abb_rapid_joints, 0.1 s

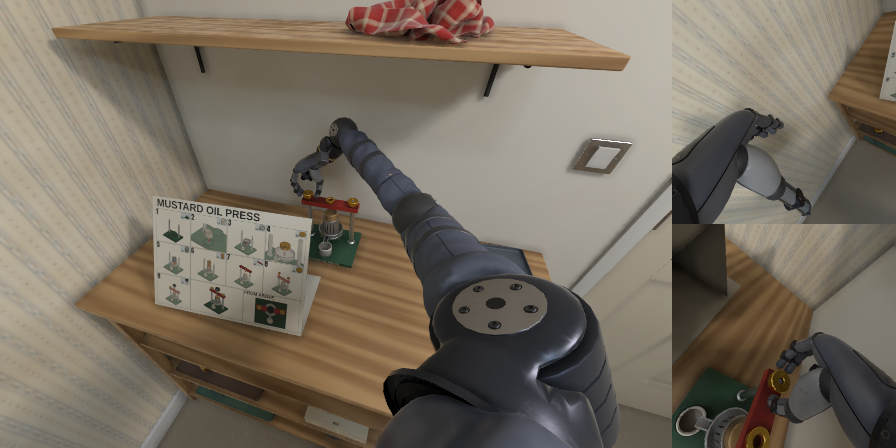R joints 55 47 -21 48 69 -75 -43, 644 -514 190, -1 1 -100, 91 41 0, 37, tips 15 20 124, 24 72 125, 7 73 125, -10 40 66, -21 39 59. L joints 88 51 -55 105 68 -98 45, 556 253 428, 0 0 -100, -100 0 0, 96, tips 15 12 123, 21 -106 124, 4 -106 125, -13 -107 122, -28 -104 102. Torso joints 800. Base. Head -47 41. Camera 108 -62 670, 51 -55 -66, -73 -68 0
T_ROB_R: MoveAbsJ [55.4,47.2,-20.9,48.4,69.4,-74.8,-43.2], vmax, fine, tool0;
T_ROB_R: g_MoveTo 37.4;
T_ROB_R: Set_thumb [14.8,20.5,124.2];
T_ROB_R: Set_index [23.9,72.5,125.1];
T_ROB_R: Set_middle [6.6,73.2,125.3];
T_ROB_R: Set_ring [-9.6,40.5,65.6];
T_ROB_R: Set_little [-21.4,39.5,59.3];
T_ROB_L: MoveAbsJ [88.3,51.5,-55.5,105.2,68.3,-98.0,45.0], vmax, fine, tool0;
T_ROB_L: g_MoveTo 96.0;
T_ROB_L: Set_thumb [15.1,12.0,123.1];
T_ROB_L: Set_index [21.1,-105.7,124.2];
T_ROB_L: Set_middle [4.0,-106.2,125.3];
T_ROB_L: Set_ring [-12.5,-106.9,121.5];
T_ROB_L: Set_little [-28.1,-104.4,102.2];
Set_torso [800.0];
Set_base [0.0,0.0,0.0];
Set_head [-47.0,41.0];

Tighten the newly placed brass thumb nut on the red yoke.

T_ROB_R: MoveAbsJ [63.6,43.9,-22.6,34.4,72.1,-80.8,-62.7], vmax, fine, tool0;
T_ROB_R: g_MoveTo 37.6;
T_ROB_R: Set_thumb [14.9,20.6,124.2];
T_ROB_R: Set_index [23.4,72.0,125.0];
T_ROB_R: Set_middle [6.6,73.3,125.3];
T_ROB_R: Set_ring [-9.7,40.3,65.0];
T_ROB_R: Set_little [-20.9,39.5,59.0];
T_ROB_L: MoveAbsJ [88.3,51.5,-55.4,105.2,68.3,-98.0,45.0], vmax, fine, tool0;
Set_head [-46.9,41.0];
